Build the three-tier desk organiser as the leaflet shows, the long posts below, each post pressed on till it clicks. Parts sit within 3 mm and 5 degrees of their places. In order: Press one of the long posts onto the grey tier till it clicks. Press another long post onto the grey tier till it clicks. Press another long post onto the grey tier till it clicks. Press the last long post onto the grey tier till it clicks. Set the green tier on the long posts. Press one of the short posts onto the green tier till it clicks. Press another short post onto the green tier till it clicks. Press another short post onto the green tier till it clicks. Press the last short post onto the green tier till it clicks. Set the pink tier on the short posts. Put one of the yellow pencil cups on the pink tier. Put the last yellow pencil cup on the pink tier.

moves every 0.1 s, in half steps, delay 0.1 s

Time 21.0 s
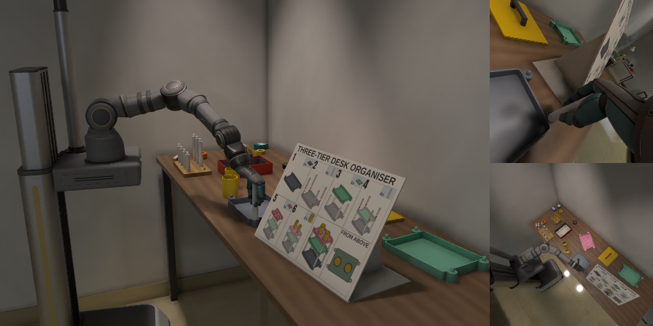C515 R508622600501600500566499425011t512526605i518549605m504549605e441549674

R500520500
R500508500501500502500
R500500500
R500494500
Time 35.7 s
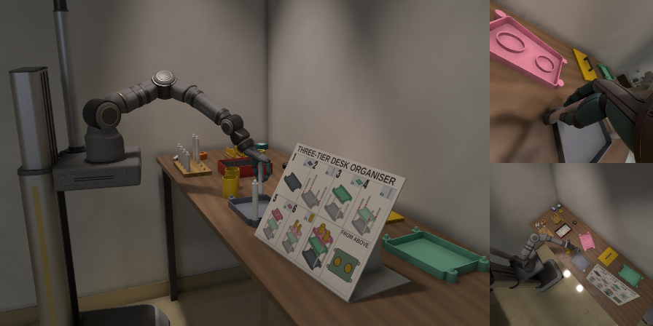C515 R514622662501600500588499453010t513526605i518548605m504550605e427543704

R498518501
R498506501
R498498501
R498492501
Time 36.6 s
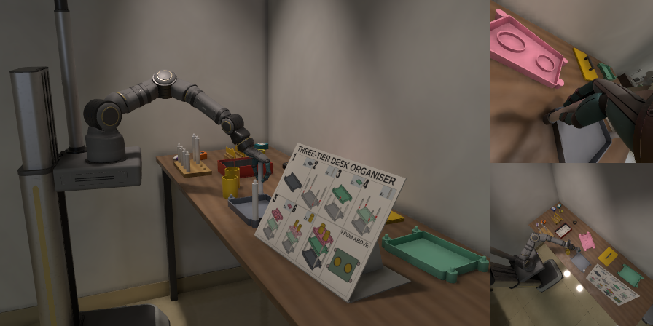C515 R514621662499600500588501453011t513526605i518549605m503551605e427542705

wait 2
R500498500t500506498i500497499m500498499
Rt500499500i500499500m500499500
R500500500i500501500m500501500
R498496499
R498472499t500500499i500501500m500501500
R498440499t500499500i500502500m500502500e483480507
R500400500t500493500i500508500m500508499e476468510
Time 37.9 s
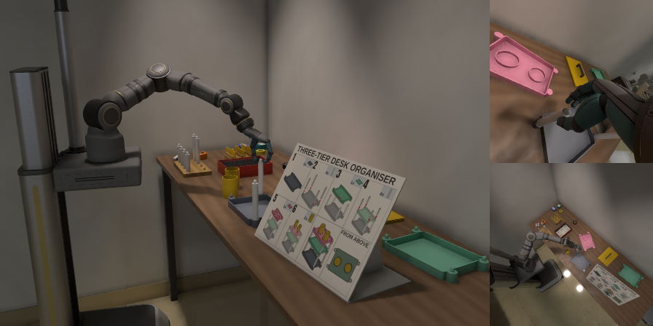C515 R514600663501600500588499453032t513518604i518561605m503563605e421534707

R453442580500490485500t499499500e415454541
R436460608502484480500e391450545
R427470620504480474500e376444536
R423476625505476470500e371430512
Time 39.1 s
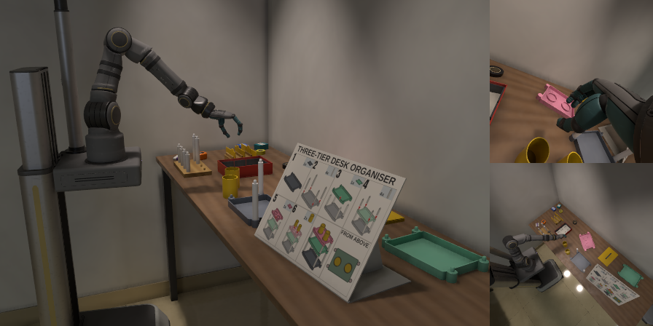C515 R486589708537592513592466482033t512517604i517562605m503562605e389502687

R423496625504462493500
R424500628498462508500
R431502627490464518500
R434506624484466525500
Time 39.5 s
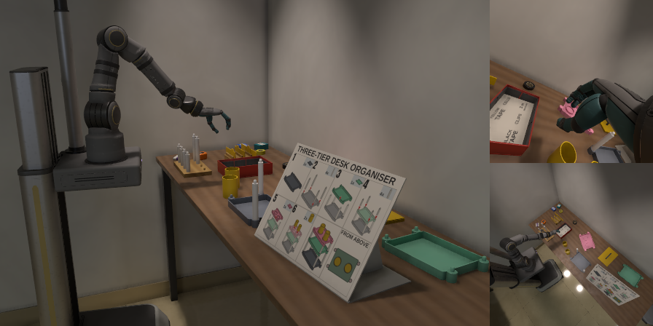C515 R474588728534592520594466500033t512517604i517562605m503562605e386501685

R436508623481466528500
R436512625479466529500
R433514626476468530500
R428520629477470529500
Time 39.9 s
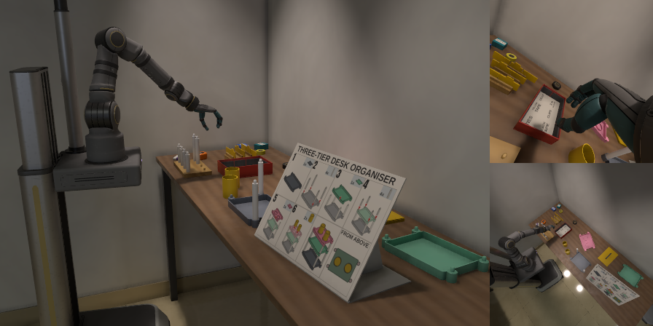C515 R464590747517598514596481520033t512517604i517562605m503562605e385503691

R422526627477474527500
R422532623481478521500
R428536610484482518500
R444540581488486513500
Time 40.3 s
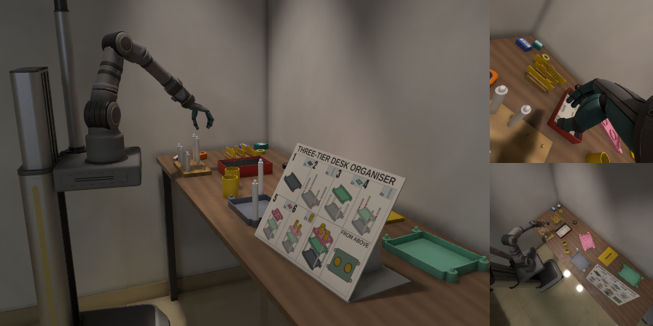C515 R451595767504600503594496534033t512517604i517562605m503562605e389507699

R464538552
R482526526
hold
R499504502
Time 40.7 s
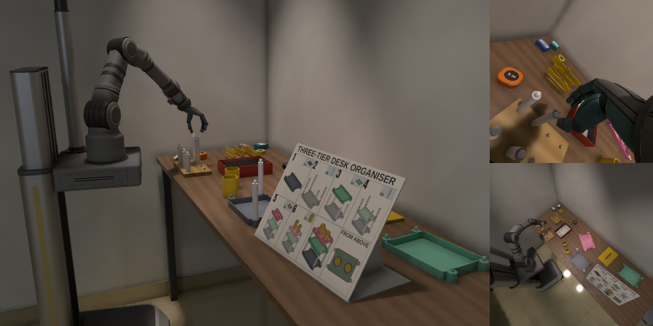C515 R446600773500600500593500537033t512517604i517562605m503562605e390511704

hold
hold
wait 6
R503522497
R505548497
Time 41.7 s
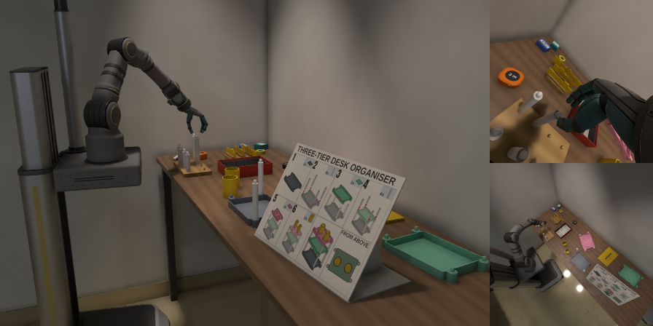C515 R447600774500600500593500537033t512517604i517562605m503562605e390511704

R505576497e500532542
R505590497t500503500i500497500m500497500e496540549
R503590497i500498500m500499500e493544550
R501582496500500500500t501507499i500495499m500498499e493544546
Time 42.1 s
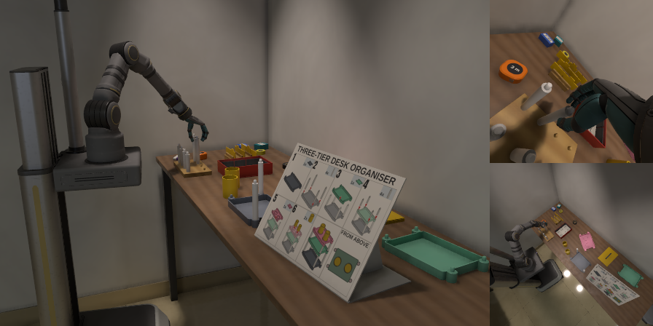C515 R447613774500600500593500537029t513519604i517560605m503560605e390516711

R501564498t500501500i500499500m500499500e493536538
R499548498t500504500i500497500m500498500e494528527
R501528498t500498501i500501501m500499501e497518518
Re497510510
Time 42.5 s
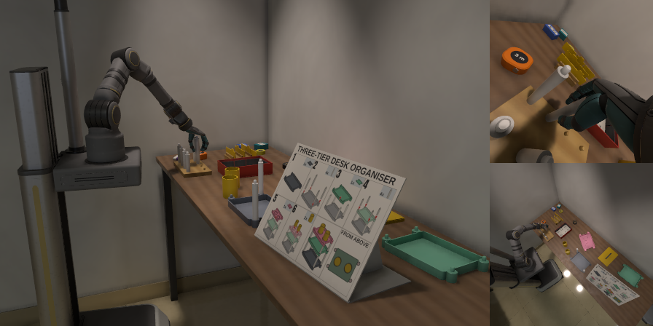C515 R447622773500600500593500537024t513522604i517558605m503559605e389521716

hold
Rt500503500i500496500m500497500
Rt500506500i500493500m500494500
hold
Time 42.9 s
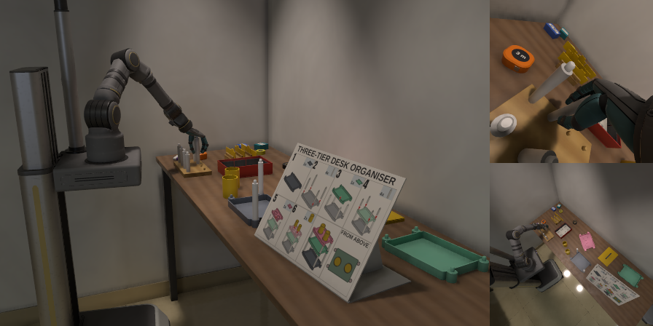C515 R447623773500600500593500537021t513523605i517555606m503556606e389522716

Rt500505500i500493500m500494500
Ri500493500m500494500
Rt500500499i500498499m500494499
Rm500494500
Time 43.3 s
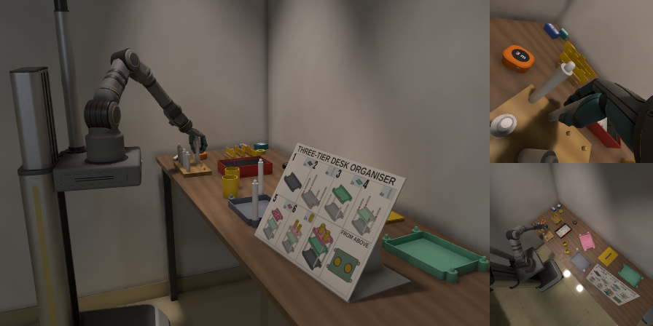C515 R447623773500600500593500537013t513524605i518551606m503549606e389522716

Rt500503499i500498499m500498500
Rt500508499i500493499
Rt501512497i500491498m500499498
hold
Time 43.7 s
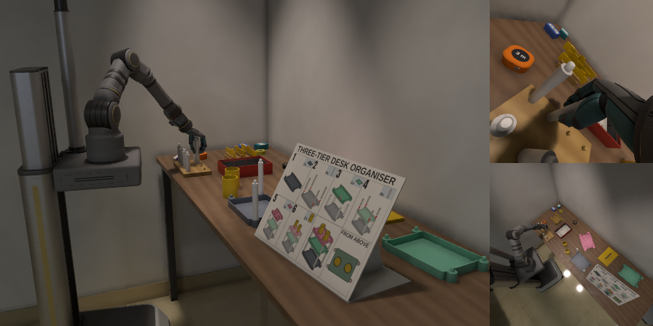C515 R447623773500600500593500537012t513525605i518549606m503549606e389522716

Rm500498498
Rt501510498
hold
hold
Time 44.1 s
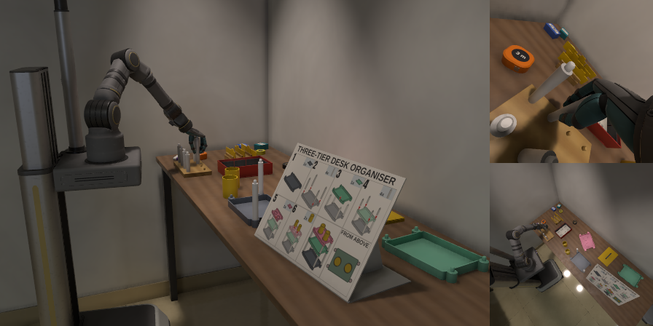C515 R447623773500600500593500537011t513525605i518549606m503549605e389522716

R502480499
R503460497
R507438492
R511426483502502499500
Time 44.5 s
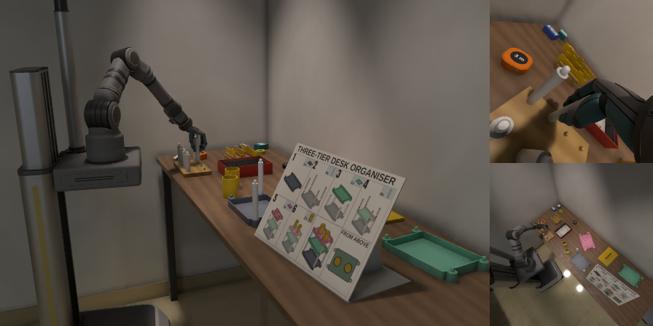C515 R447618773500600500593500537011t513525605i518549606m503549605e389519713

R532430455505508497500
R551440428511514493500e488460457
R569454402514520489500e477466466
R577462387517524486500e460478480
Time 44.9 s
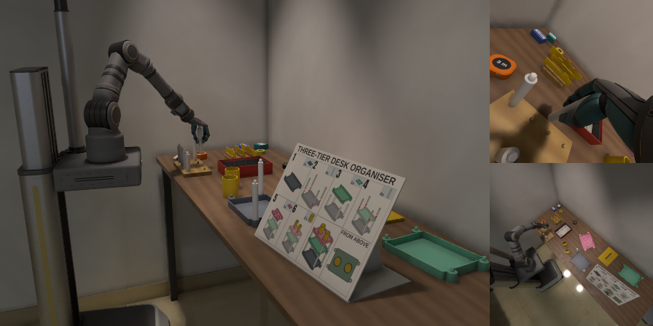C515 R454608765503600504595495532011t513525605i518549606m503549605e389512706

R580470380518530482500
R577474375520534481500
R570476377521536477500t501511497i499492497
R566474378523536473500t502512496i499491497m501497499
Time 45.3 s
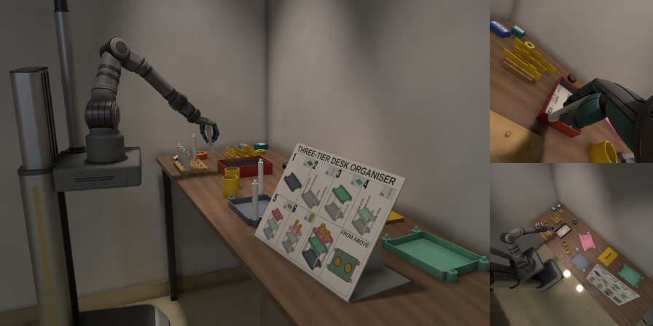C515 R466605746514598513598484514011t512525605i518549606m503549605e378514709

R564472377523538471500t502513496i499490497e410612590
R561470374522538469500e442612576
R558474369516536474500e479592556
R553478364510534480500e506570542
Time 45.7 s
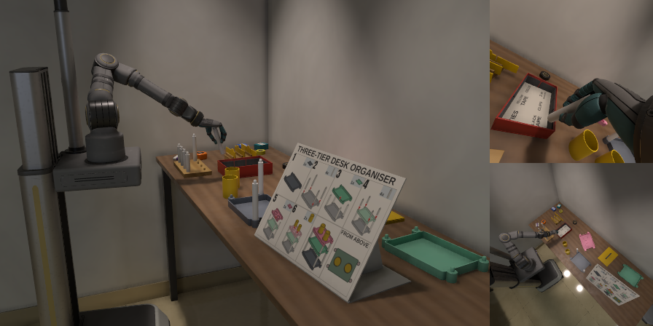C515 R476601727531593520595470492011t513526605i518549606m504549605e367530722

R550482360501534490500e535528521
R548482360496534501500t502512497e561484497
R546484359492534512500t502513496i499490496e585434467
R542488360491536522500
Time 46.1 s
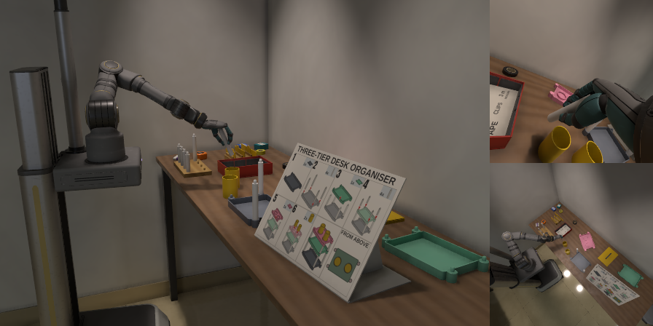C515 R484598705536592513591468475011t513525605i518549606m504549605e375531724

R535496360491536531500
R531504363492536533500
R525508361494536534500
R520510362495534530500
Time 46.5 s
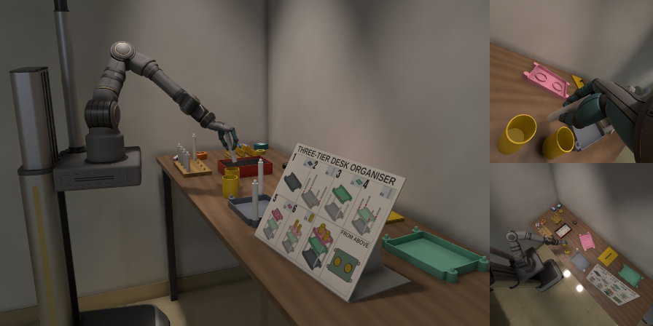C515 R488600683521598503589482458011t513526605i518549606m504549605e393511703

R515514360498532529500
R508526361498528527500
R503550371501526523500t502510497i499492497m500497499
R501566385501522519500
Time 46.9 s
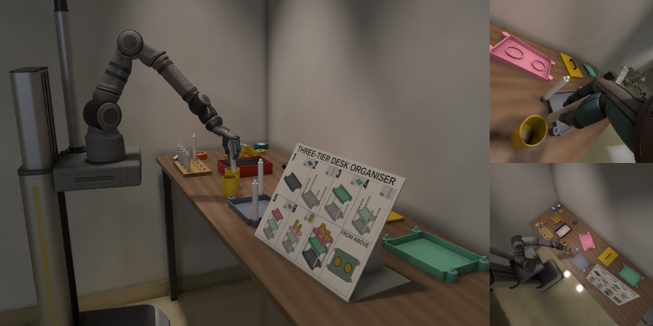C515 R489604661506600499583494444011t513525605i518549606m504549605e405506683

R499568418502516515500e561534491
R498560451e548534506
R498540479e530524511
Re514512508
